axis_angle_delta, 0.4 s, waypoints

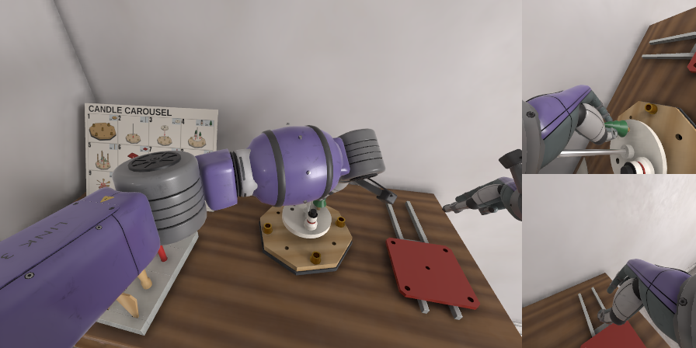R 598 -339 973, 44 39 -81, 66 -75 0, 22, tips 15 21 125, 15 73 126, 6 43 74, -10 40 66. L 634 -70 934, 14 35 -93, -94 33 -2, 4, tips 15 -34 124, 15 -62 125, 6 -45 64, -10 -43 55. Base. Head 9 36. Camera 177 13 1314, 80 12 -59, 15 -99 0

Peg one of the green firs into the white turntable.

right position: 0.0 0.0 0.0; rotation: 0.03 0.11 -0.99 0.5; gripper: 2.3; thumb: 0.0 0.0 -0.1; index: 0.0 0.0 0.0; middle: 0.0 0.0 0.0; ring: 0.0 0.0 0.0
left position: -0.1 0.0 -0.8; rotation: 0.14 -0.99 -0.03 1.0; gripper: 0.0; thumb: 0.1 -0.8 -0.2; index: 0.1 0.7 -0.2; middle: 0.0 0.0 0.0; ring: 0.0 0.0 0.1
base: 0.0 0.0 0.0
